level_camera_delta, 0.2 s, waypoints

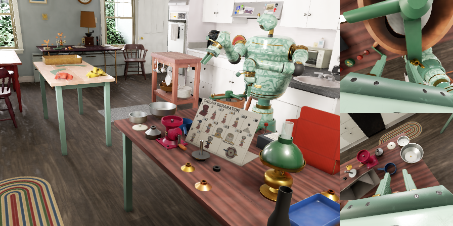R 236 283 1902, -62 77 -18, -27 1 96, 34. L 543 478 1856, 1 100 0, 4 0 100, 54. Base. Camera 709, 1 32 95, 100 -4 0

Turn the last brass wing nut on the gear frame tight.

R500500500500500500500 L481500502499500500500 B500500500
